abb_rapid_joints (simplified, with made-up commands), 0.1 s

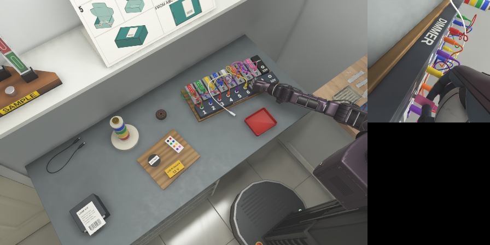R joints 25 30 -40 78 -9 -15 -26, 626 -179 70, 85 -37 -37, 40 92 0, 0, tips 15 30 90, 15 47 92, 6 38 53, -8 36 47, -19 35 43. Torso joints 847. Base. Camera 174 565 1261, 35 -23 -91, -58 -82 -2
MoveAbsJ [24.9,30.4,-40.3,78.5,-9.1,-14.8,-26.3], v10, fine, tool0;
g_MoveTo 0.4;
Set_thumb [14.8,29.5,89.9];
Set_index [15.5,46.9,91.7];
Set_middle [5.7,38.2,52.7];
Set_ring [-8.2,35.8,46.9];
Set_little [-18.7,35.1,42.6];
Set_torso [846.8];
Set_base [0.0,0.0,0.0];

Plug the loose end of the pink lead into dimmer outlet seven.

MoveAbsJ [24.4,29.7,-39.7,76.5,-9.8,-13.1,-26.3], v80, fine, tool0;
g_MoveTo 0.5;
Set_thumb [19.0,53.4,72.9];
Set_index [20.7,25.2,73.4];
Set_middle [5.7,38.2,53.0];
Set_ring [-8.2,35.9,46.8];
Set_little [-18.6,35.1,42.5];
Set_base [0.0,-0.1,0.0];
